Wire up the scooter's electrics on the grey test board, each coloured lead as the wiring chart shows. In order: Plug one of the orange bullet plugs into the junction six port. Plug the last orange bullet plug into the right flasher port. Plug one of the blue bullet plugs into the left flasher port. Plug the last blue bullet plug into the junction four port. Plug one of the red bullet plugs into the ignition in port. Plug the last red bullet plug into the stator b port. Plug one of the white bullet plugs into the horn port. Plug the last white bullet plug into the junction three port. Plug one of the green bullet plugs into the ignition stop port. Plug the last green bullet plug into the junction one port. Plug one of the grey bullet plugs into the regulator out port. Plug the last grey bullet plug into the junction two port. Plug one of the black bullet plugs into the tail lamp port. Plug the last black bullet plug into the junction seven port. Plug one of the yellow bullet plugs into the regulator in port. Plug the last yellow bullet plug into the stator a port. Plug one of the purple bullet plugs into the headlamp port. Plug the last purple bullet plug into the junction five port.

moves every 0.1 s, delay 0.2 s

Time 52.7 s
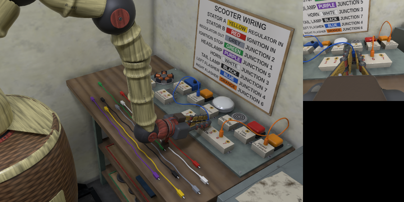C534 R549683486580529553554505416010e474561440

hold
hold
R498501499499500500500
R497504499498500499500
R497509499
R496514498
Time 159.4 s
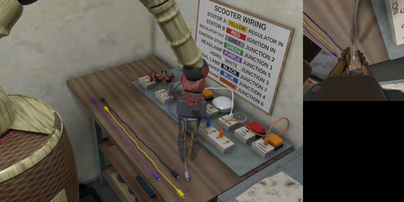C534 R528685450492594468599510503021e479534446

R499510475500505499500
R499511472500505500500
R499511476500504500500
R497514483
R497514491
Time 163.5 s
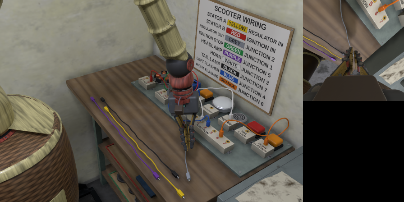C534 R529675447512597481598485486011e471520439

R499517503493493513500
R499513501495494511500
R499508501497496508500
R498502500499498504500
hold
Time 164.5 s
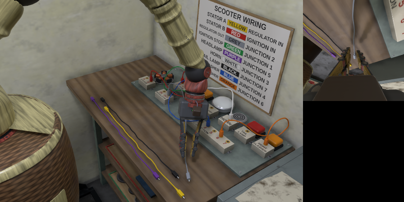C534 R529684449492594468600509500021e479534445

R498498501
hold
hold
hold
R499509479500497500500
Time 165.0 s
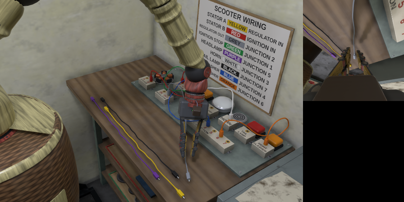C534 R529684449492594468600509500021e479534445

R499518461500495500500
R498522463500496500500
R499516480
R498512493
R498508498
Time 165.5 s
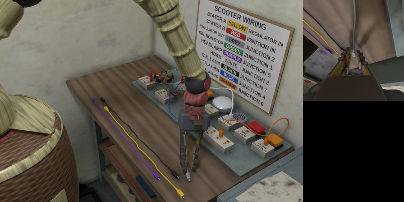C534 R529691437493594468599509505021e482538439

R498504500
hold
R498501500500500500479
R499501500
hold
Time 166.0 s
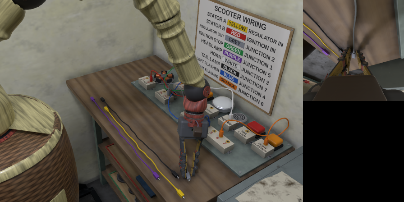C534 R529694436493594468599509505021e483540439

hold
hold
hold
hold
hold
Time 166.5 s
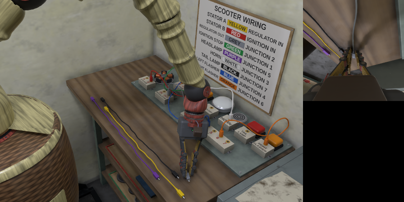C534 R529694436493594467599510505012e483540439

hold
hold
R501490501500501496500
R501479502502502493500
R500470505505505489500
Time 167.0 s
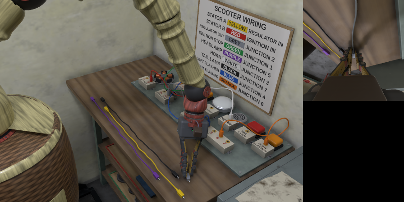C534 R529694436493594467599509505011e483539439

R497470507507507486500
R498472510509509485500
R499475513511509487500
R500477515512510489500
R500479516513510490500
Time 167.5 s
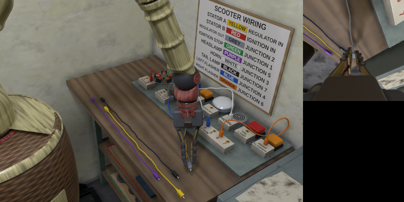C534 R529681440511597478599487494011e472522435

R500481517514510490500
R500482518515510491500
R499483520515509492500
R500484522516509492500
R500486523517509493500
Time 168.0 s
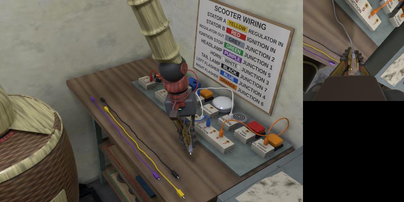C534 R530672449526596498592474471011e463514431

R500487524517508493500
R501488526517508493500
R501489528518508493500
R501491530518507494500
R501493531518506494500
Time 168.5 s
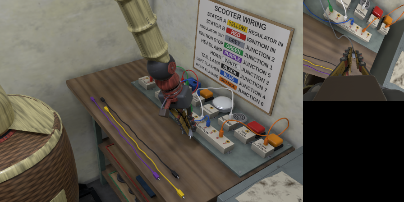C534 R531665461540589520583474450011e457511429

R502494532518506493500
R502496533518506492500
R502498533517506492500
R503500533517506492500
R504503532517507491500
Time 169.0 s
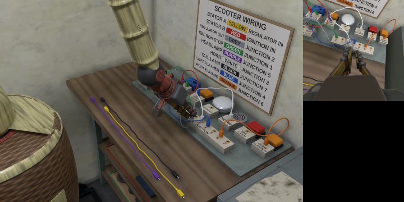C534 R533663478554574540573484433011e458517433

R505506531517507491500
R505509528517507490500
R506511526516507490500
R505514522516508490500
R506515518515508490500
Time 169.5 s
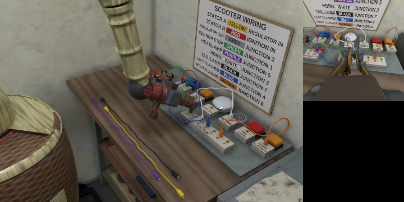C534 R536666493569551551562495422011e461534443

R505515512511506492500
R505513508507503495500
R503506504504501497500
hold
R499499499
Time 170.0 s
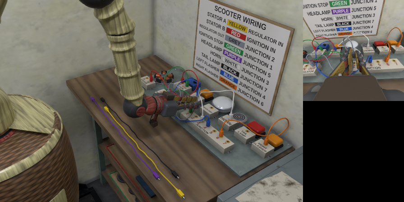C534 R540673501580531552554504416011e463551450

hold
hold
hold
R499507500501500501500
R499515500502500502500
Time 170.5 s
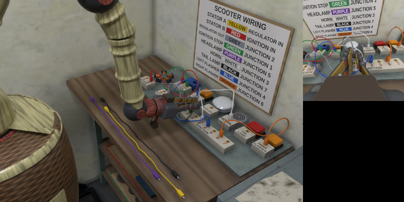C534 R540674501580530552554504416011e463552450

R499517500
R499511500501499500500
R498507500
R498505499
R498505499
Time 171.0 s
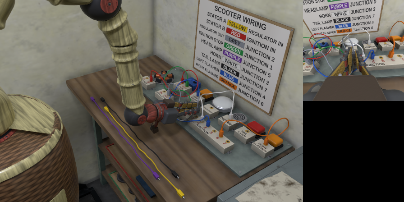C534 R540680501579530553554507416011e465558451

R498508499
R498510499
R497512498
R497511498
R498507499
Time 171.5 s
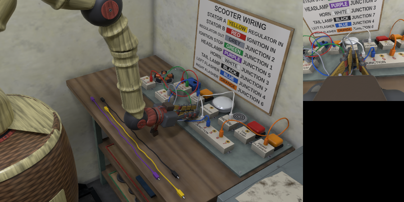C534 R540682501580528554554507416011e465562451

R499501499e497498500
R499497500e495494498
R499496500
hold
R499496499
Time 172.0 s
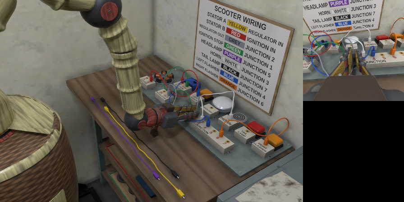C534 R540683501579530553554507416011e464561451

hold
hold
R499499500
R499501500500501499510
hold
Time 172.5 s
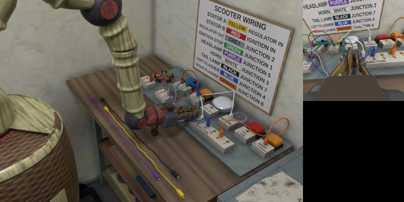C534 R540683501579530553554507416011e464561450

R499502500500500500500
hold
hold
hold
hold
